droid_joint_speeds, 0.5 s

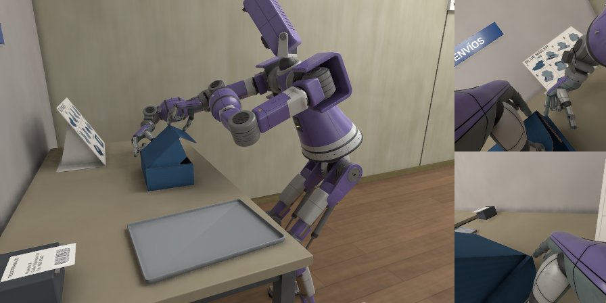R joints 98 22 -61 25 121 -67 -27, 669 -130 866, -30 64 -70, 90 43 0, 71, tips 15 -12 123, 15 105 124, 7 44 75, -10 40 66. L joints 92 10 -70 111 8 -97 68, 544 -88 981, 40 -5 -91, -91 11 -41, 32, tips 15 -14 124, 15 -79 126, 6 -43 74, -10 -40 66. Torso joints 389. Base. Camera 674 1148 1230, -26 -92 -29, -96 27 -1

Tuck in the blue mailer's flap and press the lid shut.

[-0.03, 0.02, 0.00, 0.11, -0.02, 0.06, 0.07, 0.26, 0.000, 0.000, 0.000, 0.000, 0.000, 0.000, 0.000, 0.000, 0.000, 0.000, 0.000, 0.000, 0.00, 0.00, 0.00, 0.00, 0.00, 0.00, 0.00, 0.67, 0.002, 0.000, 0.000, 0.000, 0.000, -0.002, 0.000, 0.000, 0.000, 0.000, 0.000, 0.000, 0.000, 0.000, 0.000, 0.000]
